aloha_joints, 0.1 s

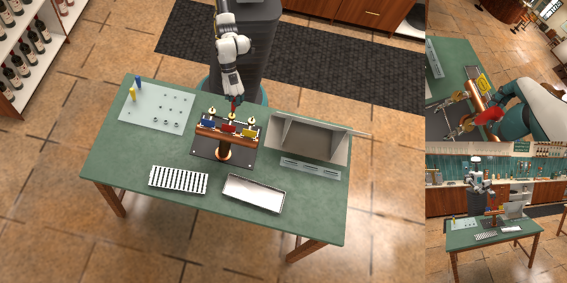R joints 56 -4 79 6 -97 -9, 649 -167 358, 3 3 -100, 97 26 4, 18, tips 13 29 124, 25 62 126, 6 63 125, -10 43 56, -22 42 51. Torso joints 437. Base. Camera 1432 -407 1552, -45 10 -89, 10 99 6
[0.986, -0.076, 1.384, 0.105, -1.700, -0.158, 0.19, 0.013, 0.029, 0.124, 0.025, 0.062, 0.126, 0.006, 0.063, 0.125, -0.010, 0.043, 0.056, -0.022, 0.042, 0.051, 0.437, 0.000, 0.000, 0.000]

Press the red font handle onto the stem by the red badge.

[0.976, -0.077, 1.381, 0.102, -1.686, -0.160, 0.03, 0.019, 0.056, 0.114, 0.021, 0.044, 0.119, 0.005, 0.050, 0.120, -0.010, 0.043, 0.056, -0.022, 0.042, 0.050, 0.437, 0.000, 0.000, 0.000]
